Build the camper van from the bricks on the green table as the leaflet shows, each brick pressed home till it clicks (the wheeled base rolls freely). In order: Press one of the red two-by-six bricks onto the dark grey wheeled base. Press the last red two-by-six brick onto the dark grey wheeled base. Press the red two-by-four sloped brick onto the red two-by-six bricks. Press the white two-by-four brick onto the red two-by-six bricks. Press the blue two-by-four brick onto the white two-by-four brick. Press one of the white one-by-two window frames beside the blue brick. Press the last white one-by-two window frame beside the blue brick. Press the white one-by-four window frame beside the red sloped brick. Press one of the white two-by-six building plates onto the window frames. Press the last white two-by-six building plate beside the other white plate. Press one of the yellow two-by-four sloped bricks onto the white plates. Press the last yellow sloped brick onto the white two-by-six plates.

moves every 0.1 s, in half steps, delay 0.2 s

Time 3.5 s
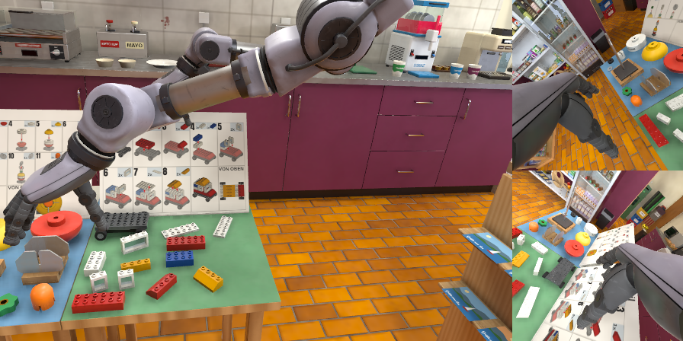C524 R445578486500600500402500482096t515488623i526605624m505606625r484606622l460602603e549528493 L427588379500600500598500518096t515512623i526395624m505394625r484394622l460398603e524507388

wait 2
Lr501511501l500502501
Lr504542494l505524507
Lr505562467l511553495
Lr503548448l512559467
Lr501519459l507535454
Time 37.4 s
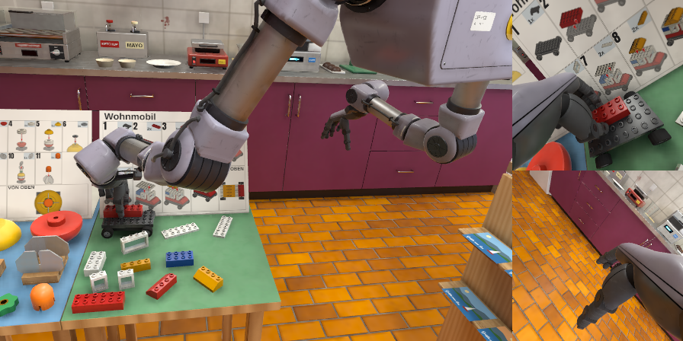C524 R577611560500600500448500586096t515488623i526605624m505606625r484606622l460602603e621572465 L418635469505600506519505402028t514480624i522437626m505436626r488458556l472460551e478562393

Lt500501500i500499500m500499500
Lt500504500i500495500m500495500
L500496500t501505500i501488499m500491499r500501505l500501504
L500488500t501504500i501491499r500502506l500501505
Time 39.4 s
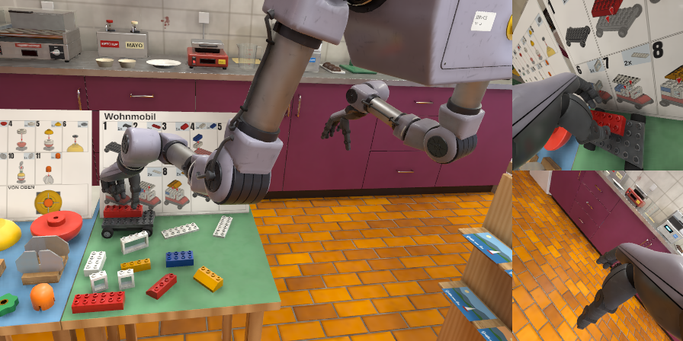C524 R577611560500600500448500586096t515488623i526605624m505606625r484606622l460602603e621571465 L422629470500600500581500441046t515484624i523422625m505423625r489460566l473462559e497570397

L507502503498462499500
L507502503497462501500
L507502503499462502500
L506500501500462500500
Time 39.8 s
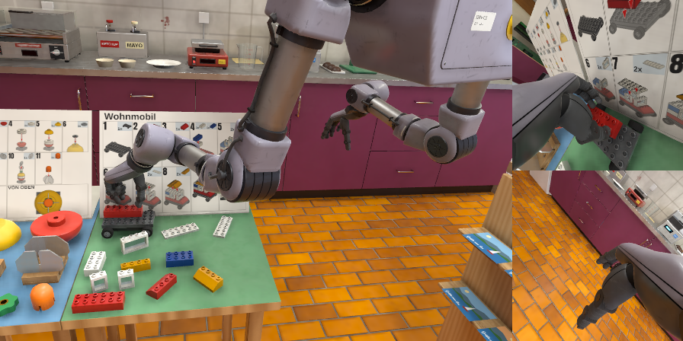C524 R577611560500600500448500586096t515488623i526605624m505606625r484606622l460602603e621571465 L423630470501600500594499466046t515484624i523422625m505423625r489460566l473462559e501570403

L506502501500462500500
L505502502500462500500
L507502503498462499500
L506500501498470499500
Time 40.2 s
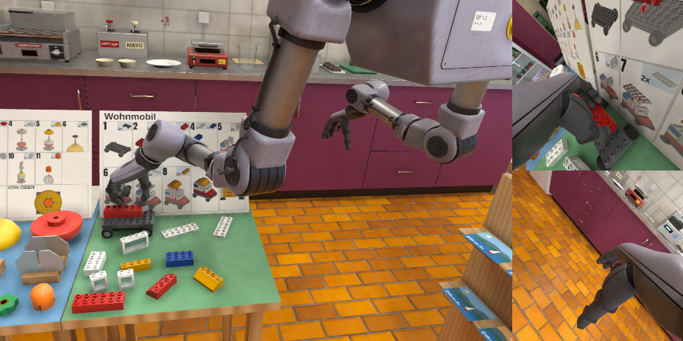C524 R577611560500600500448500586096t515488623i526605624m505606625r484606622l460602603e621571465 L424630471500600500600500495046t515484624i523422625m505423625r489460566l473462559e503570409

L504500502499478502500
L502506501499488502500
L500510500
L501510498499500497500
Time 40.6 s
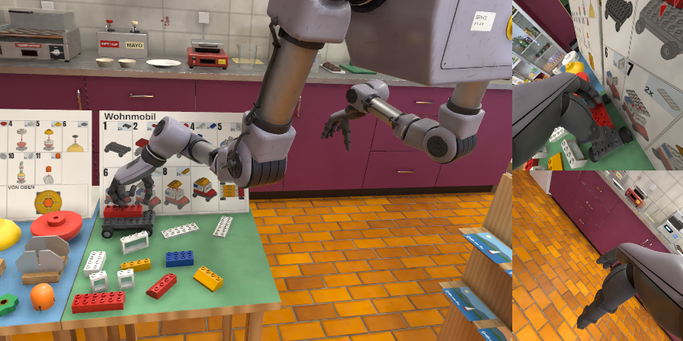C524 R577611560500600500448500586096t515488623i526605624m505606625r484606622l460602603e621571465 L425630471500600500599500515046t515484624i523422625m505423625r489460566l473462559e503569414

L503510497
L506516496499500497500
L510522493500500496500m500498501
L514528489499500493500m500497502
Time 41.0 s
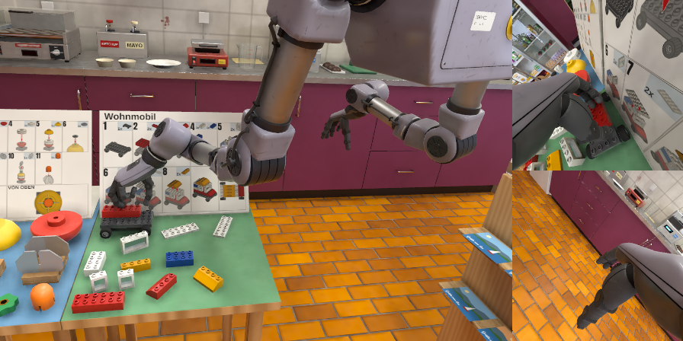C524 R577611560500600500448500586096t515488623i526605624m505606625r484606622l460602603e621571465 L425631471500600500599500516046t515484624i523422625m505425624r489460566l473462559e503569414

L517538486498500490500i500500501
L521546483499500488500m500495503
L526552481497500488500
L529554480m500493504
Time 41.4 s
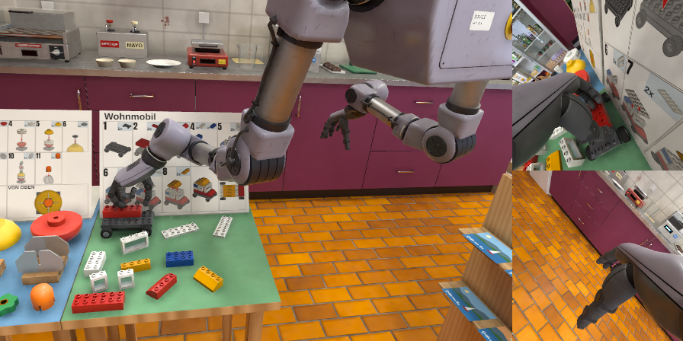C524 R576611560500600500448500586096t515488623i526605624m505606625r484606622l460602603e621571465 L425632471500600499599500516044t515484624i523424624m505426623r489460566l473462559e503569414

Li500498502m500492504
Li500497502m500491505
Lm500490505
Lm500489505
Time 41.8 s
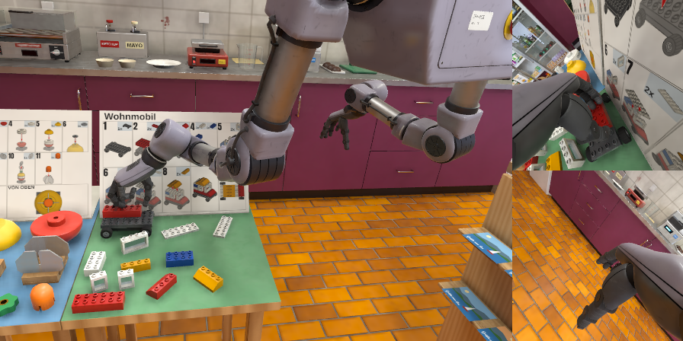C524 R576611560500600500448500586096t515488623i526605624m505606625r484606622l460602603e621571465 L425632471499600499599501515044t515484624i523424625m505427623r489460566l473462559e503569414

Li500497501m500489504
L529554480m500488504
Li500498501
L529556480499500482500m500489504
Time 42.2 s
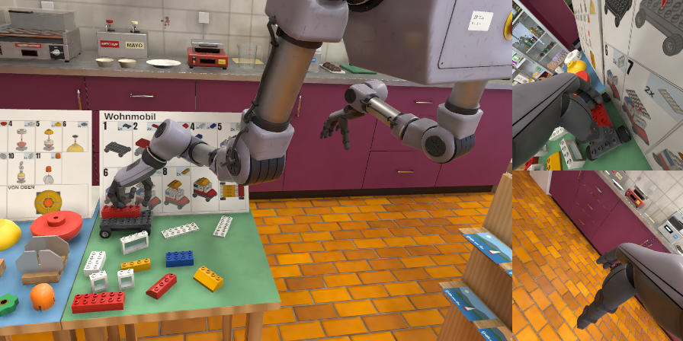C524 R576611560500600500448500586096t515488623i526605624m505606625r484606622l460602603e621571465 L425632471499600499599501516046t515484624i523422625m505424624r489460566l473462559e503569414

L529558480
L531560479i500501501
hold
Li500502502m500490505
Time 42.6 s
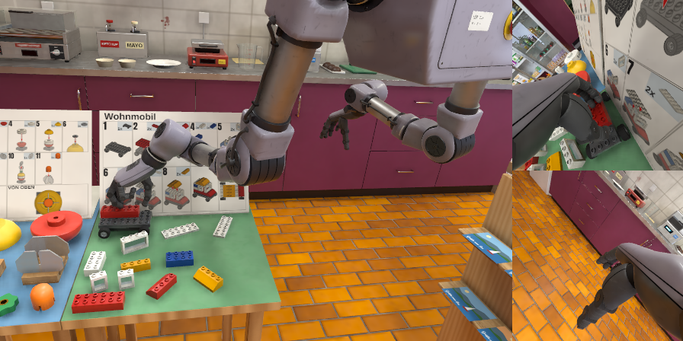C524 R576611560500600500448500586096t515488623i526605624m505606625r484606622l460602603e621571465 L424632471499600499599501515048t515484624i523420625m505423624r489460566l473462559e504569414

hold
Li500503501
Li500504500
L533562480498498479500i500505500
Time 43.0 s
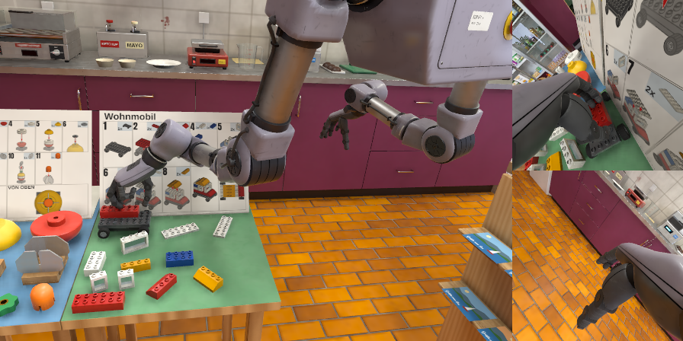C524 R576611560500600500448500586096t515488623i526605624m505606625r484606622l460602603e621571465 L425631471498600499599502516049t515484624i524419626m505421626r489460566l473462559e504569413

Li499505500
Li499506500
Lm500491504
hold
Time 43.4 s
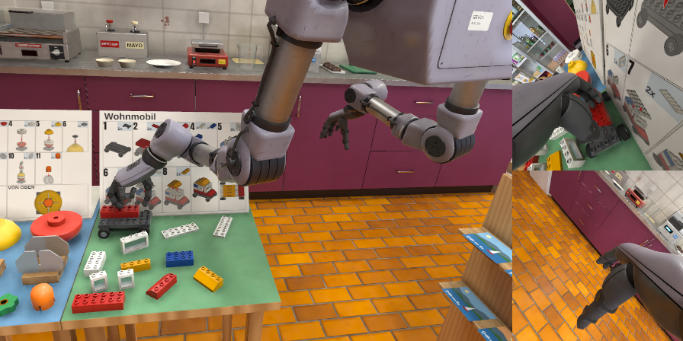C524 R576611560500600500448500586096t515488623i526605624m505606625r484606622l460602603e621571465 L425631471499600499599502516048t515484624i523421626m505423625r489460566l473462559e504569414

Li499506500
hold
Lm500489504
Lm500488504
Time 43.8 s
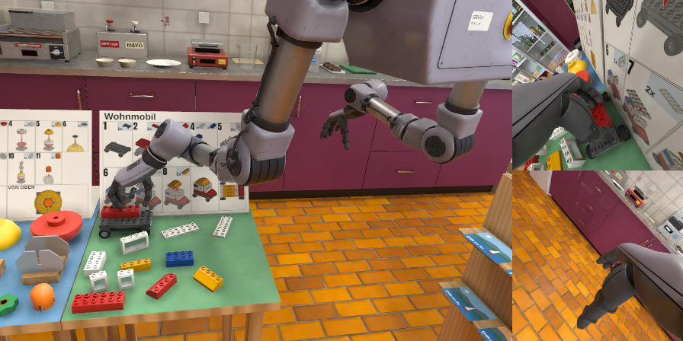C524 R576611560500600500448500586096t515488623i526605624m505606625r484606622l460602603e621571465 L425631471499600499599501516046t515484624i523422626m505424625r489460566l473462559e504569414

Lm500487504
L529558480499500482500
L524542487500500485500i499505500m500486504
L519522493500500489500
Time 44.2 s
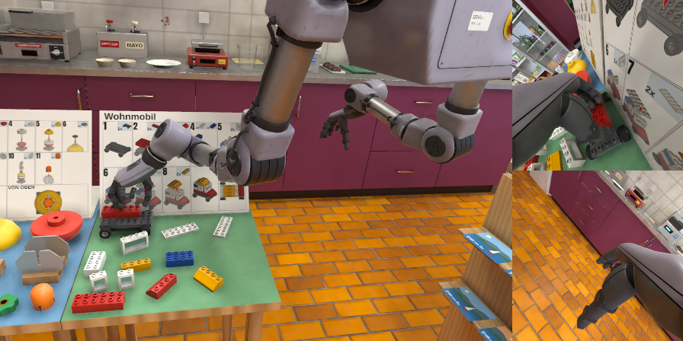C524 R576611560500600500448500586096t515488623i526605624m505606625r484606622l460602603e621571465 L425631471499600499599501516046t515484624i523422625m505425625r489460566l473462559e504569413

L510510498501500494500
L498498499502500496500i500504500m500489503
L497488492502500496500i500503499
L499480482i500498500m500500499
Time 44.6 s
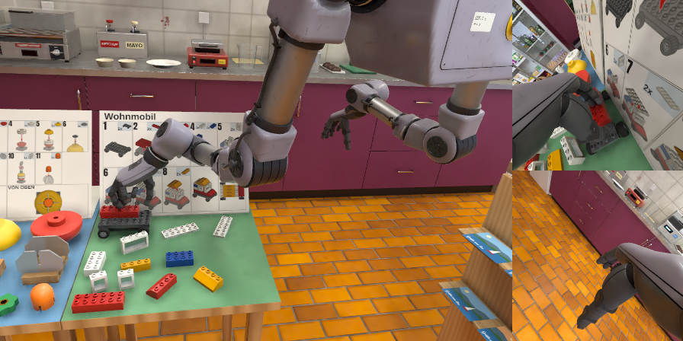C524 R577611560500600500448500586096t515488623i526605624m505606625r484606622l460602603e621572466 L426631471499600500599501516049t515484624i523427626m505413628r489460566l473462559e503569414

L499480462i500495500m500508498
L500488443t500505500i501490500m500505497
L503496427t500508501i501489500m500500498
L503500416500498500500t500511501i501489500m500493499
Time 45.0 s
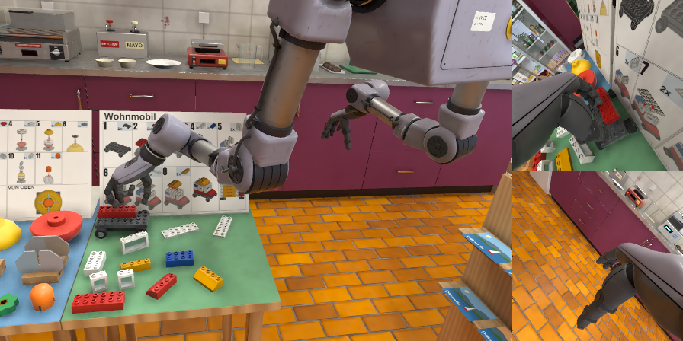C524 R577610560500600500448500586096t515488623i526605624m505606625r484606622l460602603e621572466 L426627463501600500599499516051t515485624i523422625m505417627r489460566l473462559e504571405

L503502411t500511500i501489500m500491499
L503504407t500511500i501489500m500490500
L502504404t500511500i501489500m500490500
L503504407498498499500t500511499i501490500m500489500
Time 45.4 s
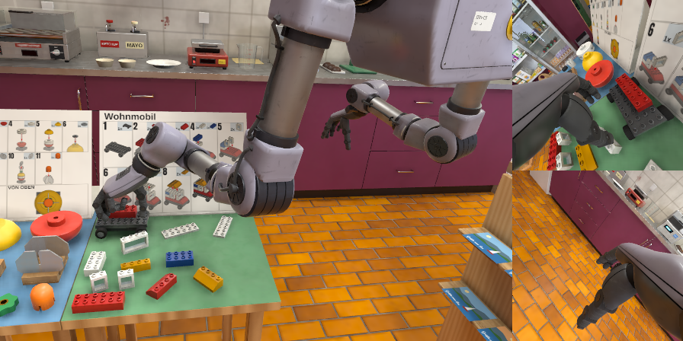C524 R577611560500600500448500586096t515488623i526605624m505606625r484606622l460602603e621571466 L426627444500600500599500517077t515499625i525407625m505407625r489460566l473462559e505571386

L502504404t500509498m500490500
L503504407i500495499
L503506407
L502510409500498500500
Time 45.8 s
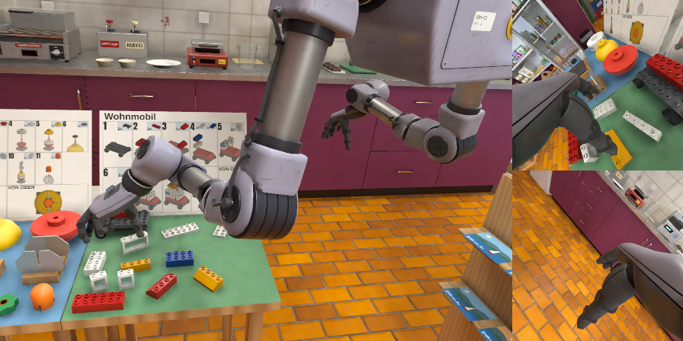C524 R577611560500600500448500586096t515488623i526605624m505606625r484606622l460602603e621571466 L427627424501600500598500518096t515511623i526396625m505394626r489460566l473462559e503566365

L501518415
L502524422
L502528433
L502528448500498500500
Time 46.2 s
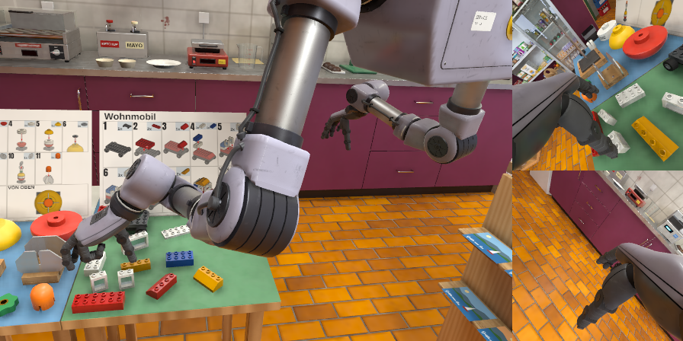C524 R577611560500600500448500586096t515488623i526605624m505606625r484606622l460602603e621571466 L428631405500600500598500518096t515512623i526394624m505394626r489460566l473462559e500557348

L501528470
L502528486
L502518496
L500506500
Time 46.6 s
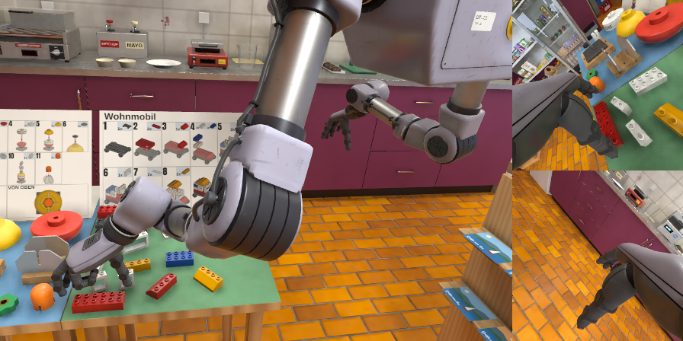C524 R577611560500600500448500586096t515488623i526605624m505606625r484606622l460602603e621571466 L428637397501600500598499519096t515512623i526394624m505394626r489460566l473462559e501555344

hold
hold
hold
L497516492500502500500
L494530484502504501500
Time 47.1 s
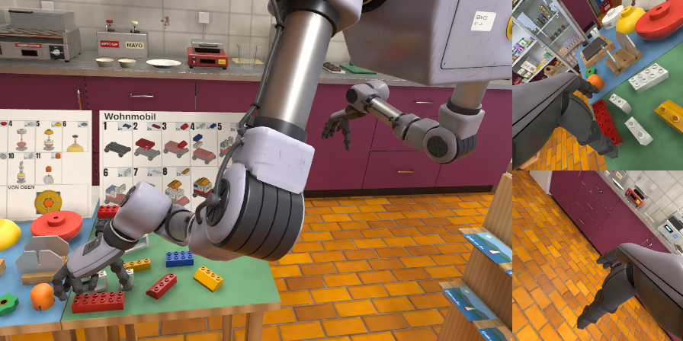C524 R577611560500600500448500586096t515488623i526605624m505606625r484606622l460602603e621571465 L428637397501600500598500519096t515512623i526394624m505394626r489460566l473462559e501555345

L496534489
L498532495t500494502i500502501m500501500
L500522500i500505501m500505500
L500510500t500496501
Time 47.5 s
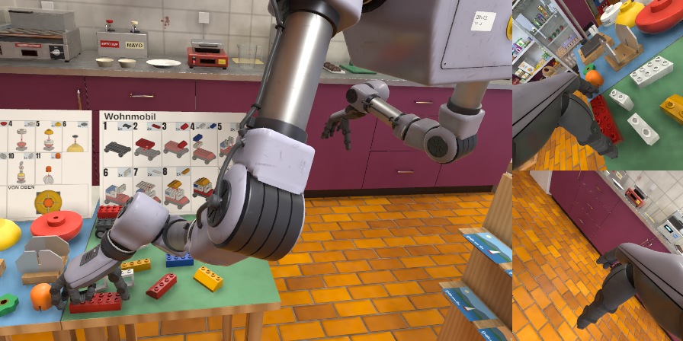C524 R577611560500600500448500586096t515488623i526605624m505606625r484606622l460602603e621571465 L427643395500600501598500517096t515512623i526394624m505394626r489460566l473462559e502557347

Lt501498500i500501500m500506500
Li500499500m500506500
Lm500507501
Lt500499501
